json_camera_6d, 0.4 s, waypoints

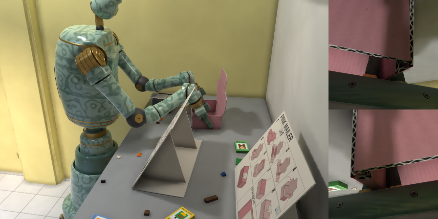R 231 77 1519, 54 79 31, 4 -39 92, 9. L 238 -10 1709, 57 76 30, 3 -39 92, 10. Base. Camera 1495, -1 -92 -39
{"right": {"position": [0.231, 0.077, 1.519], "rotation": [-0.842, 0.483, 0.240, 0.040, -0.387, 0.921], "gripper": 0.009}, "left": {"position": [0.238, -0.010, 1.709], "rotation": [-0.821, 0.515, 0.245, 0.032, -0.387, 0.922], "gripper": 0.010}, "base": [0.000, 0.000, 0.000]}

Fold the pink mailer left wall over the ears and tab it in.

{"right": {"position": [0.232, 0.083, 1.523], "rotation": [-0.841, 0.485, 0.240, 0.038, -0.390, 0.920], "gripper": 0.006}, "left": {"position": [0.239, 0.006, 1.716], "rotation": [-0.831, 0.504, 0.236, 0.029, -0.383, 0.923], "gripper": 0.008}, "base": [0.000, 0.000, 0.000]}
